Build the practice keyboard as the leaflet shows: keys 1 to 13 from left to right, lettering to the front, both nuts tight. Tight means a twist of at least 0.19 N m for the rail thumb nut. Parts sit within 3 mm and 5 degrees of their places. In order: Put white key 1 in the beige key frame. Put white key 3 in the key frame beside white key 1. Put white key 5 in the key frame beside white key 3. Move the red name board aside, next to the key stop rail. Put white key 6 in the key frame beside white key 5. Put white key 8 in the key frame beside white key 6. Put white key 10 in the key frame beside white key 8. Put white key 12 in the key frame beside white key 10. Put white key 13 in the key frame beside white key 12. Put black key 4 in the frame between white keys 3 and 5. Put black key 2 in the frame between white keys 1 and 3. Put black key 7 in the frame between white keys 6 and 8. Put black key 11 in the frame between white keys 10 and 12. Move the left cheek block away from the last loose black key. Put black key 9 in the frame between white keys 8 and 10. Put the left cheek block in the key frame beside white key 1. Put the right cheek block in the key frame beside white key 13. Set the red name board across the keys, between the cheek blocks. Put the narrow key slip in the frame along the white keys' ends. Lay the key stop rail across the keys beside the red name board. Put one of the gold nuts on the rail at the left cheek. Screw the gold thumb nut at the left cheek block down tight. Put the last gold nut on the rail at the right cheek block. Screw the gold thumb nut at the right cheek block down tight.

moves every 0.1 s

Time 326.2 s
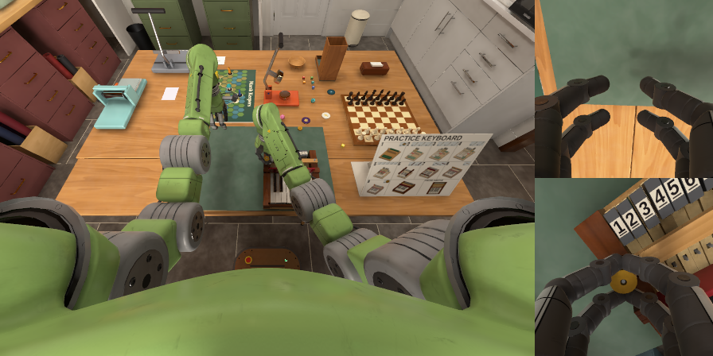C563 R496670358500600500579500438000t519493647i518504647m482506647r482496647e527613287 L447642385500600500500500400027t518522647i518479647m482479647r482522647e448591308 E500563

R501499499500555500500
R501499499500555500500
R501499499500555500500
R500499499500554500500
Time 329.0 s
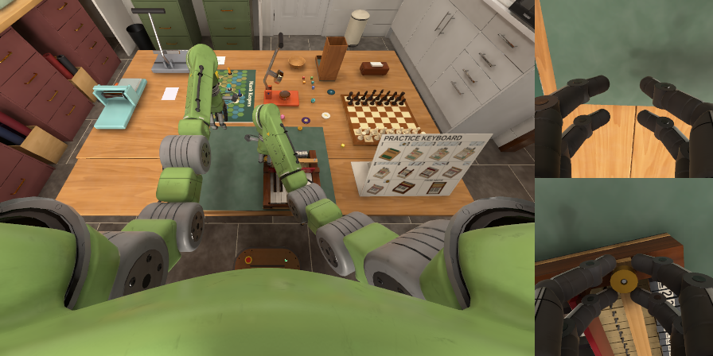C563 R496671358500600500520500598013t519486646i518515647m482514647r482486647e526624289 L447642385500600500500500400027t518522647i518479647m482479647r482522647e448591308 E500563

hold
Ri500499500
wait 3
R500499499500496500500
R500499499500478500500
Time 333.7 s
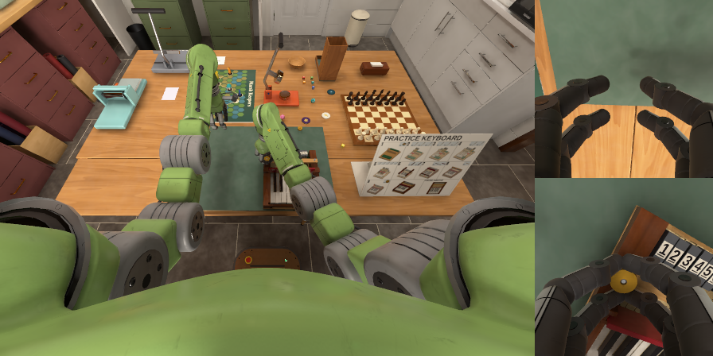C563 R496670359500600500588500548000t519493647i518505647m482506647r482494647e527611287 L447642385500600500500500400027t518522647i518479647m482479647r482522647e448591308 E500563

R500499498501555500500t500507497i500489495m500488495r500512495
R501500498500555500500t500508496i500488494m500486494r500513494
R501500499500555500500t500509496i500487494m500485493r500514494
R501499499500555500500t500510495i500486493m500484492r500515493
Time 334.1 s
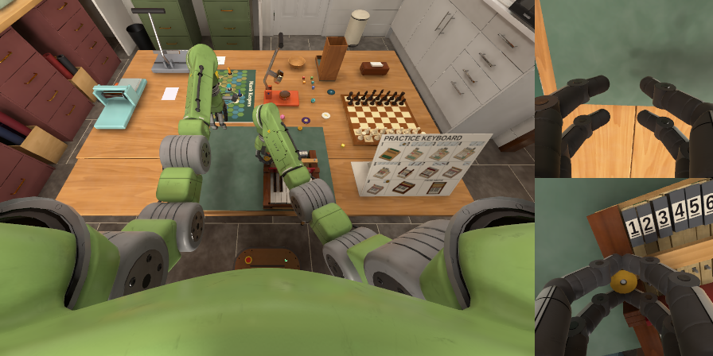C563 R496671358500600500592500461000t519493647i518504647m482506647r482495647e527614287 L447642385500600500500500400027t518522647i518479647m482479647r482522647e448591308 E500563

R500499498501555500500
R501499499501554500500
R501499499500554500500
R501499499500555500500
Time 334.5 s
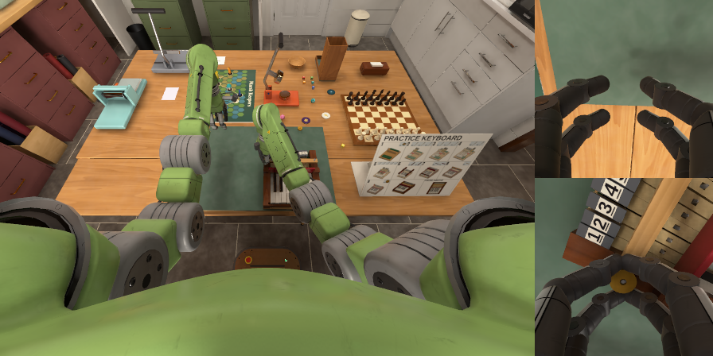C563 R496670358500600500538500407000t519493646i518504647m482506647r482495647e527617288 L447642385500600500500500400027t518522647i518479647m482479647r482522647e448591308 E500563

R500499499500555500500
R500499499500555500500
R501499499500554500500
R501499499500554500500
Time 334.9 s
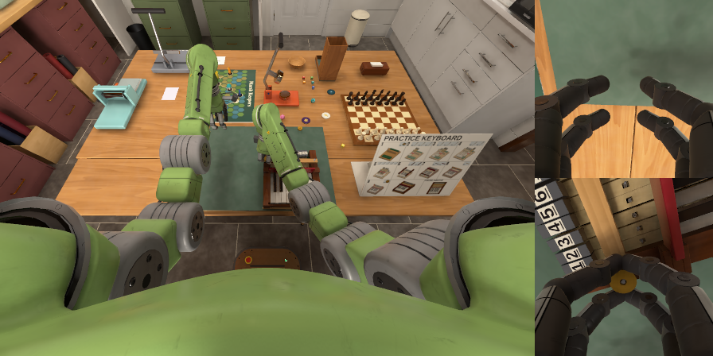C563 R496670358500600500470500405000t519493646i518504647m482506647r482495647e526619288 L447642385500600500500500400027t518522647i518479647m482479647r482522647e448591308 E500563

R501499499500555500500
R501499499500555500500
R501499499500555500500
R501499499500554500500
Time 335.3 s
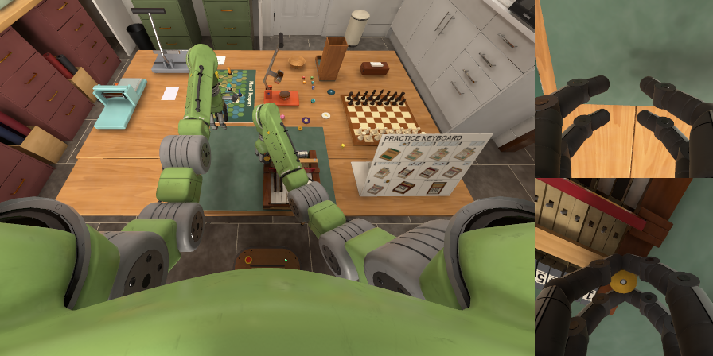C563 R496671358500600499407500464000t519494646i518504647m482506647r482495647e526621289 L447642385500600500500500400027t518522647i518479647m482479647r482522647e448591308 E500563

R501499498500554500500
R501499498500555500500
R501499498500555500500
R501499498500555500500
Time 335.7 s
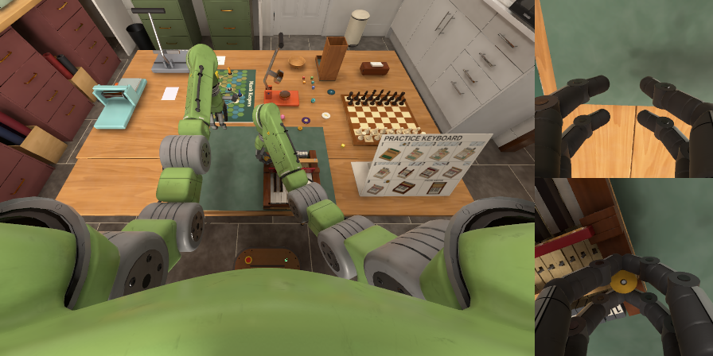C564 R496671358500600499409500541000t519494646i518505647m482506647r482495647e526622289 L447642385500600500500500400027t518522647i518479647m482479647r482522647e448591308 E500563

R501499498501554500500
R501499498501554500500
R501499498500555500500
R501499499500555500500
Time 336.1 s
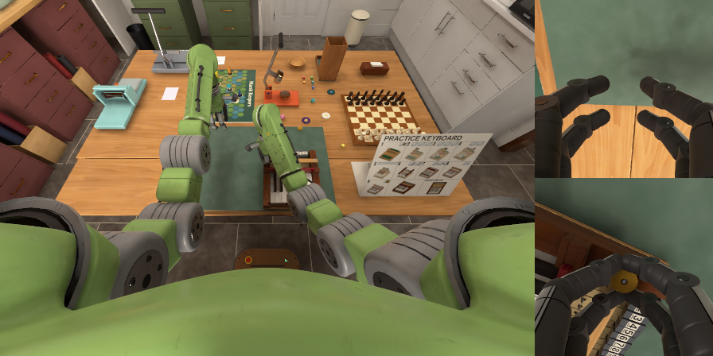C563 R496671358500600500465500594000t519494646i518505647m482506647r482495647e526624289 L447642385500600500500500400027t518522647i518479647m482479647r482522647e448591308 E500563

R500499499500555500500
R500499498500551500500r500514493
R501499498500532500500t500505497i500492495m500490495r500509495
R501499499500512500500t500498499i500502498m500500498r500498498
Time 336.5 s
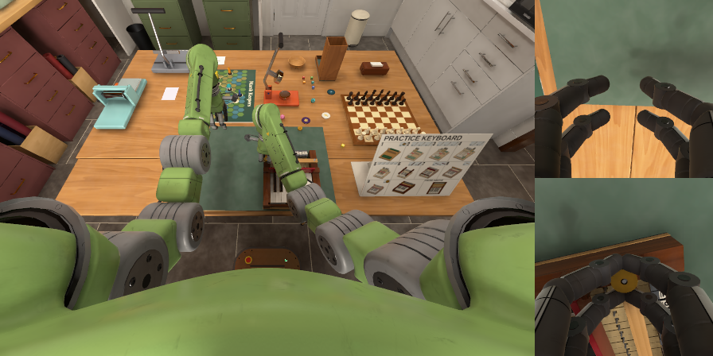C564 R496671358500600500522500598000t519493646i518505646m482506647r482495647e526625289 L447642385500600500500500400027t518522647i518479647m482479647r482522647e448591308 E500563

Rt500493500i500509500m500507499r500491499
Rt499493501i500510501m500508500r500491500
R501499498501500501500
Ri500505501
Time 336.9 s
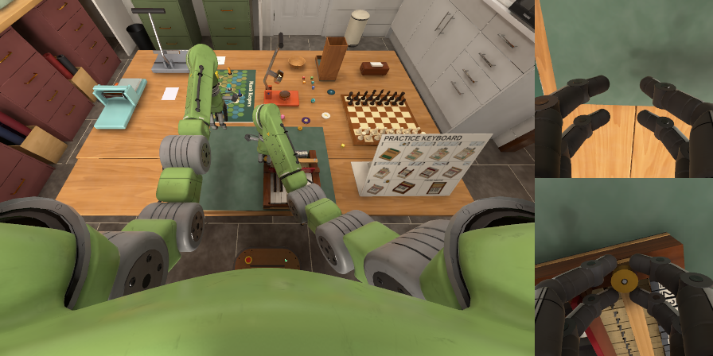C563 R496671358500600500522500597011t518486647i518514647m482513647r482486646e526625289 L447642385500600500500500400027t518522647i518479647m482479647r482522647e448591308 E500563

R501499499500500500500t500499500i500502500
hold
R500499499
hold
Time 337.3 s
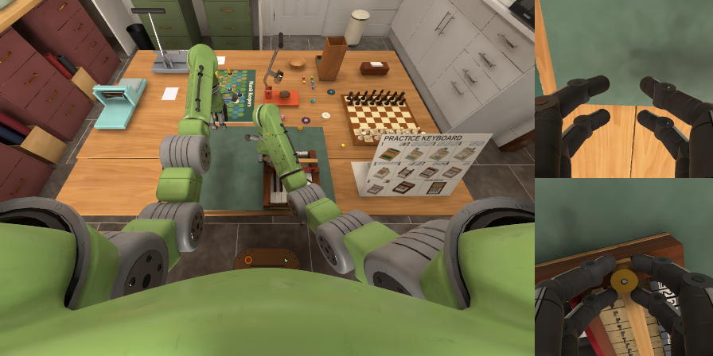C563 R496671358500600500522500597013t518486647i518515647m482514647r482486646e526625289 L447642385500600500500500400027t518522647i518479647m482479647r482522647e448591308 E500563

hold
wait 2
R501499499500497500500
R501499499500478500500
R501499499500458500500
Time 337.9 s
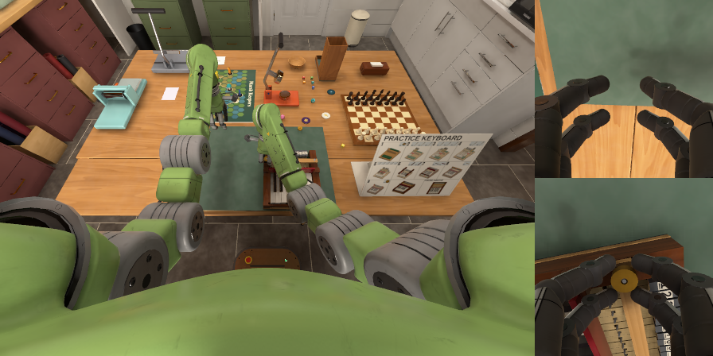C563 R496670358500600500510500599013t518486647i518515647m482514647r482486646e526624289 L447642385500600500500500400027t518522647i518479647m482479647r482522647e448591308 E500563

R500500499500448500500
R500499499500446500500
R501499499500446500500
R501499498500446500500
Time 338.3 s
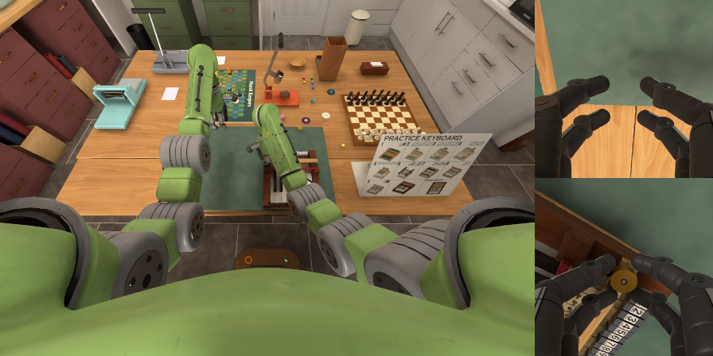C563 R496671358500600500438500579013t518486647i518515647m482514647r482486646e526624289 L447642385500600500500500400027t518522647i518479647m482479647r482522647e448591308 E500563

R501499499500446500500
R500499499500445500500
R500500499500445500500
R501500499500446500500
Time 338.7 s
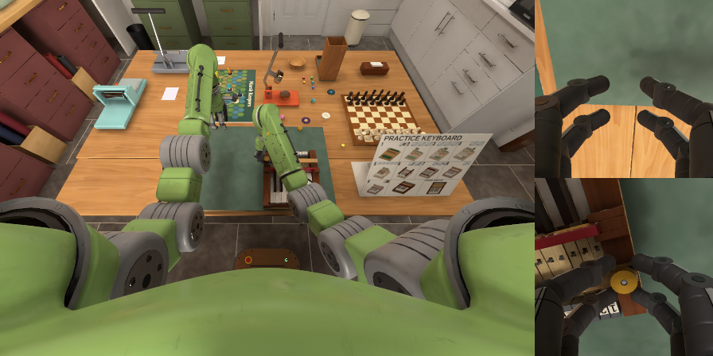C563 R496671358500600500401500511013t518486647i518515647m482514647r482486646e526622289 L447642385500600500500500400027t518522647i518479647m482479647r482522647e448591308 E500563

R501498499500446500500
R501499499500446500500
R500499499500446500500
R500499499500446500500
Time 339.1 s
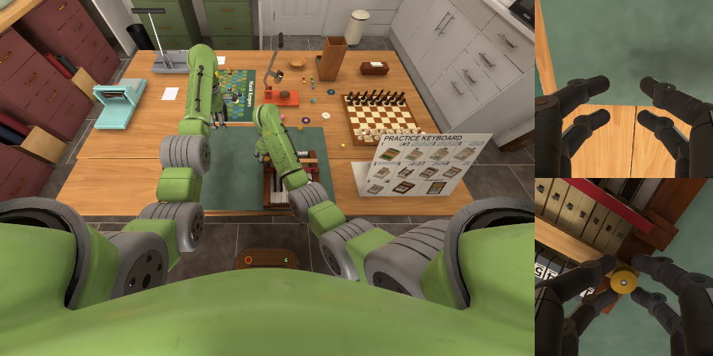C563 R496671359500600500421500438013t518486647i518515647m482514647r482486646e526621288 L447642385500600500500500400027t518522647i518479647m482479647r482522647e448591308 E500563

R501499499500445500500
R501500498500445500500
R500499499500446500500
R500499499500446500500
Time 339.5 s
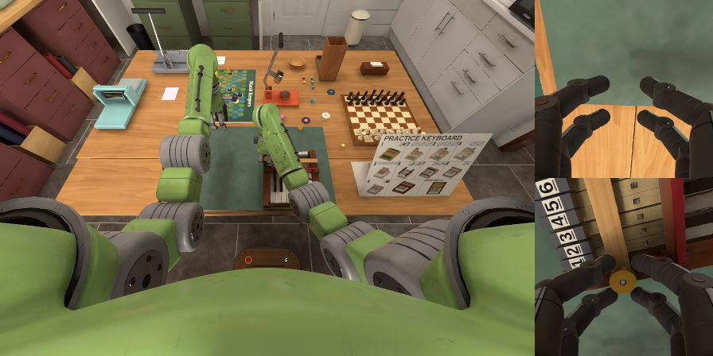C563 R496671358500600500489500401013t518486647i518515647m482514647r482486646e526619288 L447642385500600500500500400027t518522647i518479647m482479647r482522647e448591308 E500563

R501499499500446500500
R501499498500446500500
R501499499500446500500
R501499499500445500500
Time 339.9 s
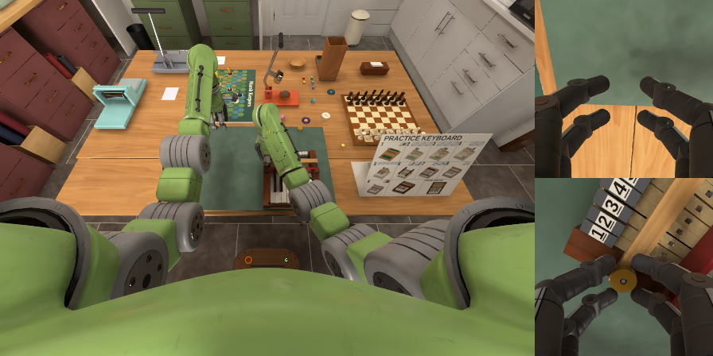C563 R496670358501600500562499422013t518486647i518515647m482514647r482486646e527617288 L447642385500600500500500400027t518522647i518479647m482479647r482522647e448591308 E500563

R501499499500445500500
R500499499500446500500
R500499498500446501500
R501500498500446501500
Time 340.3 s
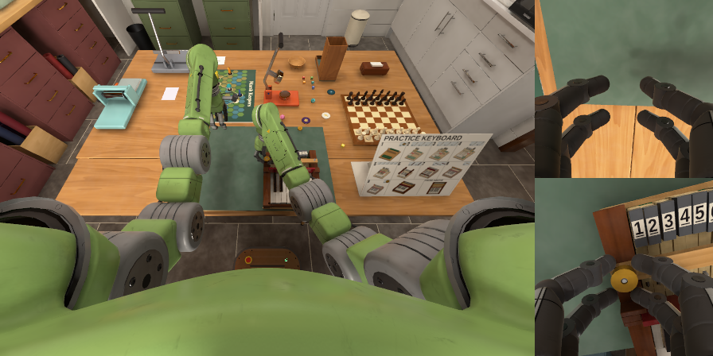C563 R496670358500600500599500489013t518486647i518515647m482514647r482486646e527614288 L447642385500600500500500400027t518522647i518479647m482479647r482522647e448591308 E500563

R501500499500446500500
R500499500500446500500t500503500i500497500m500497500r500502500
R500499499500446500500t500505500i500495500m500494500r500505500
R501499499500449500500t500505500i500495500
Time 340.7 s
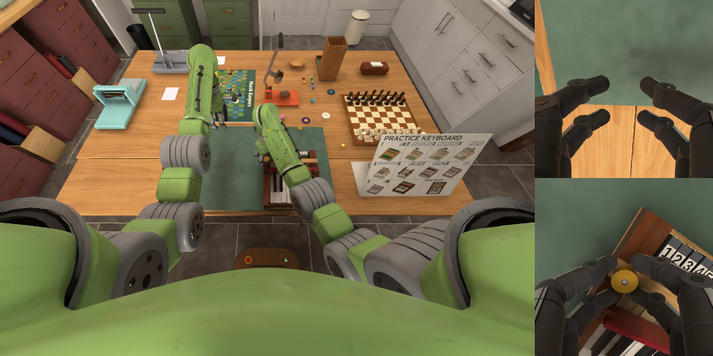C563 R496671358500600500578500563009t518488647i518513647m482512647r482487647e527612287 L447642385500600500500500400027t518522647i518479647m482479647r482522647e448591308 E500563

R501499499500467500500t500505500i500495500m500494500r500505500
Rt500505500i500495500m500494500r500505500
R501499499500498501500t500505500i500495500r500505500
Rt500501499i500498499m500497499r500502499
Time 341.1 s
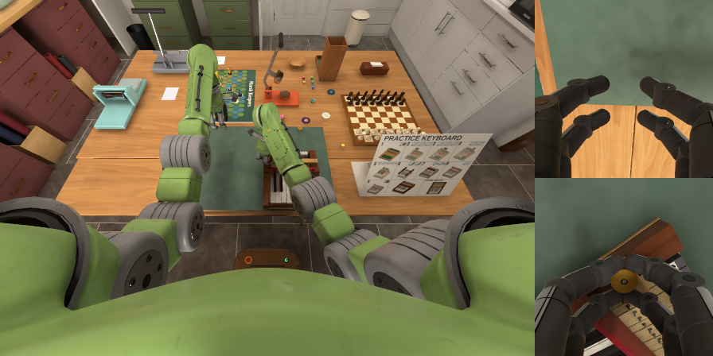C563 R496670359500600500556500583000t518493647i518508647m482506647r482492647e527611287 L447642385500600500500500400027t518522647i518479647m482479647r482522647e448591308 E500563

Rt500505498i500492497m500491496r500508497
Rt500507497i500491496m500490495r500509496
R500499499500504500500t500506498i500493497m500492496r500507497
R500499498500522500500t500506498i500492497m500491496r500508497
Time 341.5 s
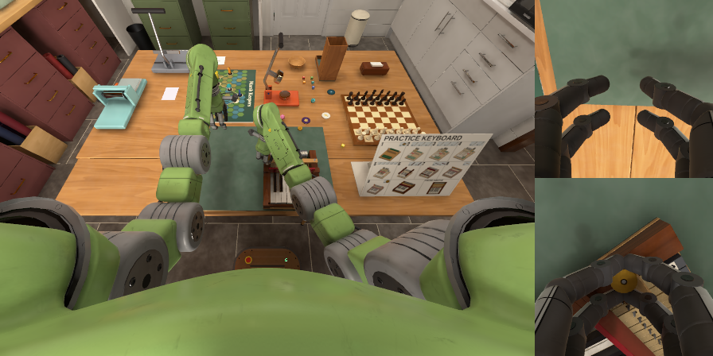C563 R496671359500600500558500582000t518495647i518507646m482505647r482493646e527611287 L447642385500600500500500400027t518522647i518479647m482479647r482522647e448591308 E500563

R501499498501541500500t500507497i500491496m500490495r500509496
R501499499501550500500i500489496m500488495r500511496
R501499499500553500500t500509496i500488495m500487494r500512495
R501499499500553500500t500510495i500487494m500486493r500513494
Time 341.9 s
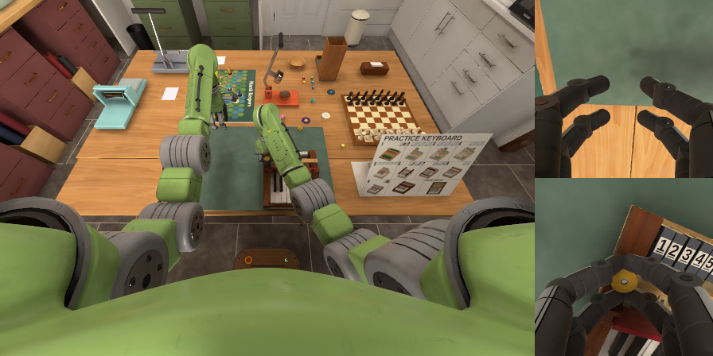C563 R496670359500600500596500529000t518494647i518506647m482505647r482494647e527613287 L447642385500600500500500400027t518522647i518479647m482479647r482522647e448591308 E500563

R501500499500553500500i500487493m500485492r500513493
R500499499500553500500
R501499498500553500500m500485493
R501499498500553500500i500487494r500513494
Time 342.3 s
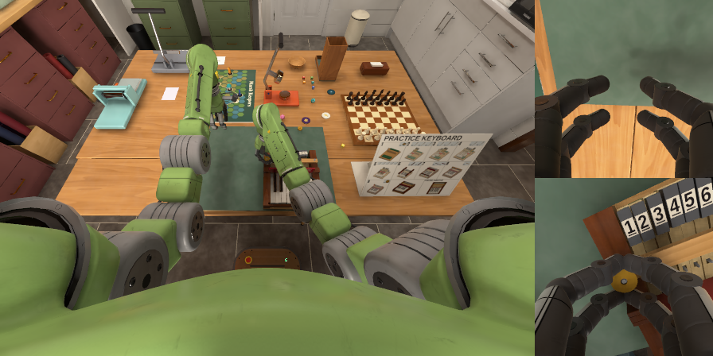C563 R496671358500600500589500454000t519495647i518506646m482505647r482494646e527616287 L447642385500600500500500400027t518522647i518479647m482479647r482522647e448591308 E500563

R500499499500553500500
R500499499500553500500
R501499498500553500500
R501499498500553500500
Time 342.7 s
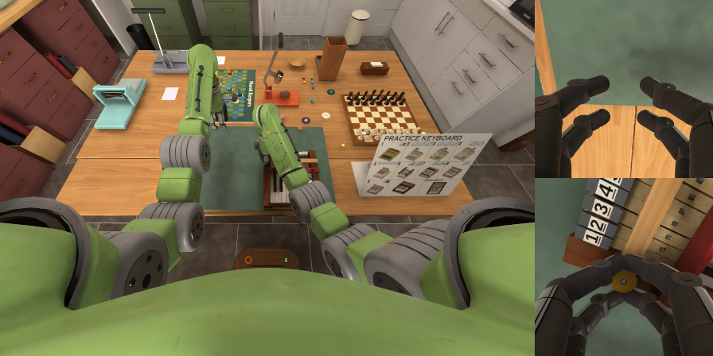C563 R496671358500600500532500405000t519495647i518506646m482505647r482494646e527618288 L447642385500600500500500400027t518522647i518479647m482479647r482522647e448591308 E500563

R501499499500553500500
R500499499500553500500
R501499499500553500500
R501499499500553500500
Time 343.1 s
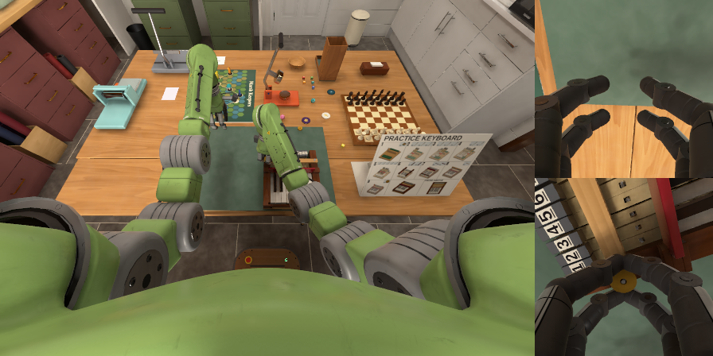C563 R496671358500600500458500409000t519495647i518506646m482505647r482494646e527620288 L447642385500600500500500400027t518522647i518479647m482479647r482522647e448591308 E500563

R501499499500553500500
R501499499500553500500
R501499499500553500500
R501499499500553500500
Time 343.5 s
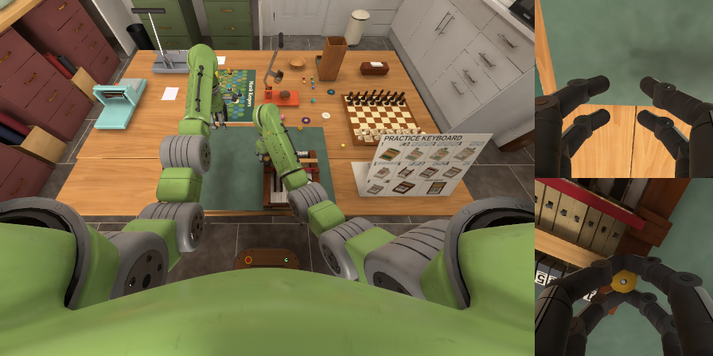C563 R496671358500600500410500456000t519495647i518506646m482505647r482494646e526622289 L447642385500600500500500400027t518522647i518479647m482479647r482522647e448591308 E500563

R501499499500549500500
R501499498500531500500t500505497i500492496m500491495r500508496
R501499498500512500500t500497499i500502499m500501498r500498499
Rt500492500i500508500m500508499r500492500
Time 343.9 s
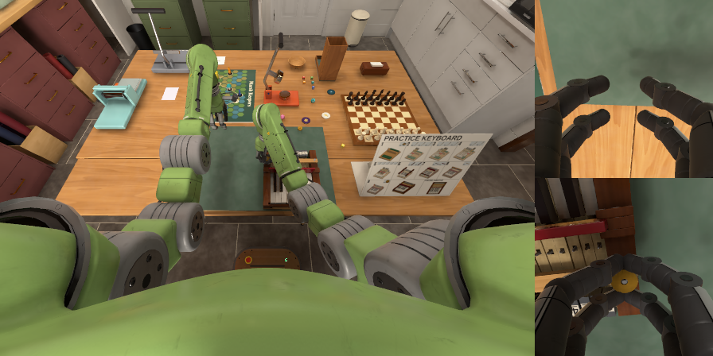C563 R496671358500600500400500510000t519494646i518506646m482506647r482494646e526623289 L447642385500600500500500400027t518522647i518479647m482479647r482522647e448591308 E500563

Rt500492500i500508500m500508500r500492500
R500499499i500507501m500508501
Rm500506501r500497501
Rm500502500
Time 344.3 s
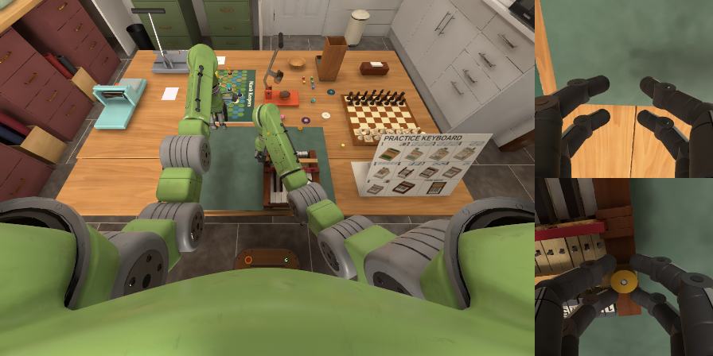C563 R496671358500600500401500510011t519486646i518513646m482514646r482486646e526623289 L447642385500600500500500400027t518522647i518479647m482479647r482522647e448591308 E500563

hold
hold
R500491499502500500500t500494500i500506500m500505500r500494500
R500485499503497500500t500490500i500510500m500510500r500490500
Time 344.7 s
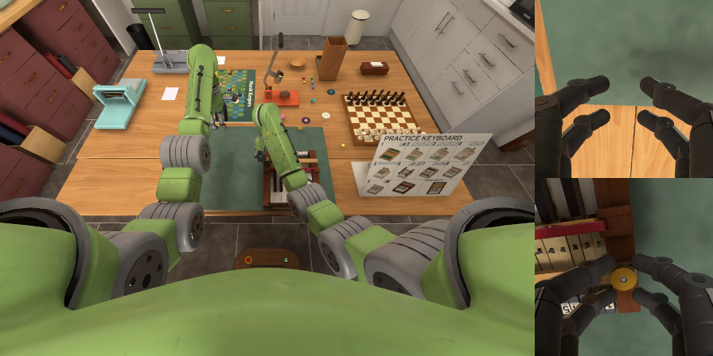C563 R496670358500600500401500510014t519485646i518515647m482515646r482485647e526623288 L447642385500600500500500400027t518522647i518479647m482479647r482522647e448591308 E500563

R498487501502483500500
R497494502500469500500
R496498504500461500500
R496499504500459500500
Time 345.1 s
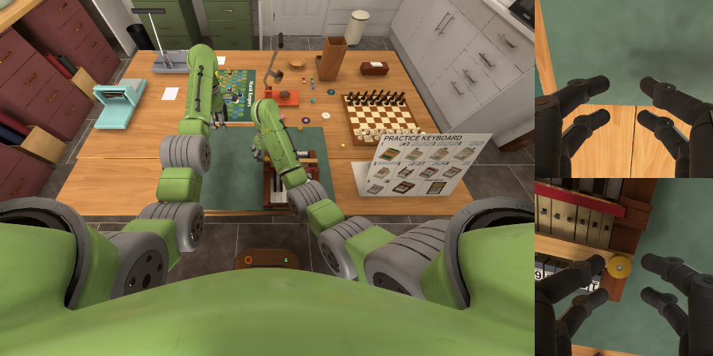C563 R494666360499600502406500466032t519476646i518524647m482525646r482476647e526621289 L447642385500600500500500400027t518522647i518479647m482479647r482522647e448591308 E500563

R497499504500463500500
R498500502500470500500
R498501501501479501500
R499504500501488501500
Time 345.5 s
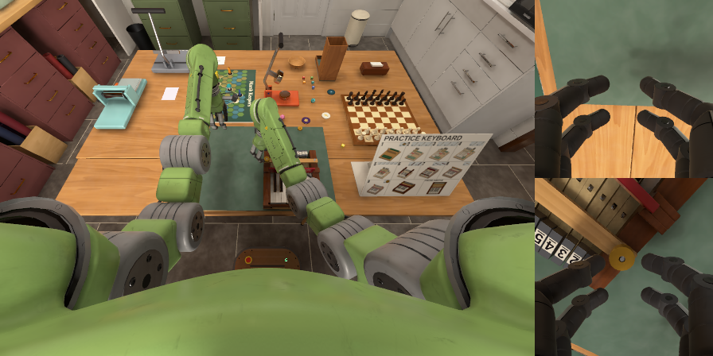C563 R493667361498600502425500434032t519476646i518524647m482525646r482476647e525619291 L447642385500600500500500400027t518522647i518479647m482479647r482522647e448591308 E500563

R500506500500495500500
R500507500
R500505499
hold
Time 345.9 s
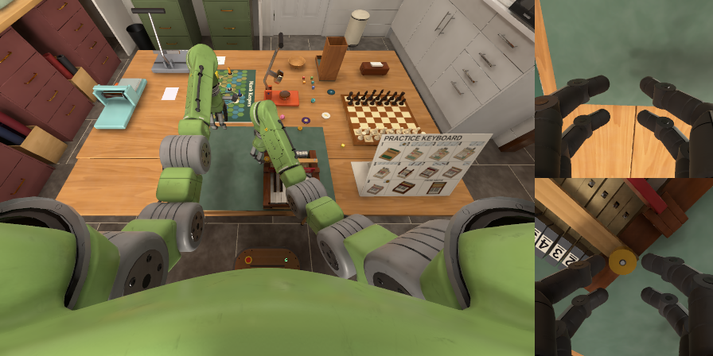C563 R493670362498600501428500431032t519476646i518524647m482525646r482476647e525619291 L447642385500600500500500400027t518522647i518479647m482479647r482522647e448591308 E500563

hold
R502499499501501500500
R502500499501503500500
R502501499500504501500
R501502499500504501500
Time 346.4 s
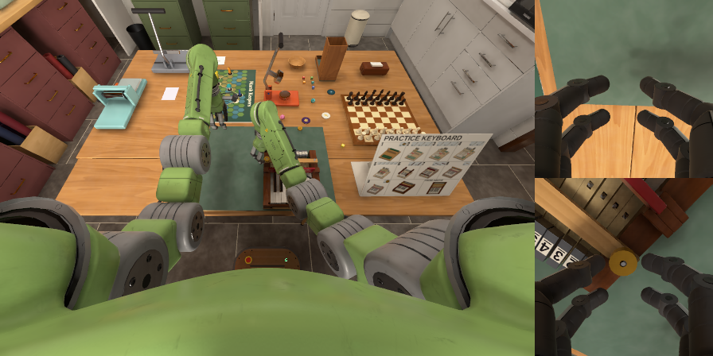C563 R493670362498600502426500433032t519476646i518524647m482525646r482476647e525620290 L447642385500600500500500400027t518522647i518479647m482479647r482522647e448591308 E500563

hold
hold
R501499499
Rt500504500i500495500m500495500r500506500
hold
